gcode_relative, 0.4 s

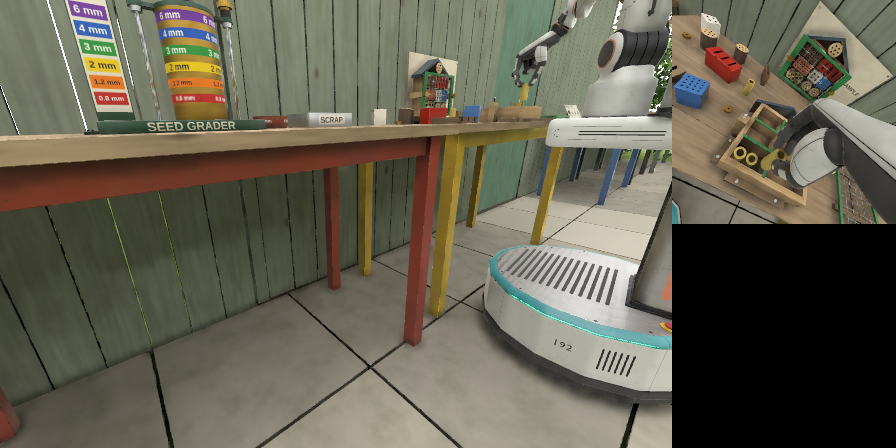R 405 -326 967, 0 0 -100, 100 -10 0, 17, tips 22 46 176, 34 84 178, 8 84 178, -14 61 79, -31 59 72. Base. Camera -35 1263 807, 69 -64 -33, -68 -73 -2

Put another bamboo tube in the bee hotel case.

G91 G1 X0.7 Y0.9 Z-9.9 A0.9 B-1.1 C0.0 S2.2
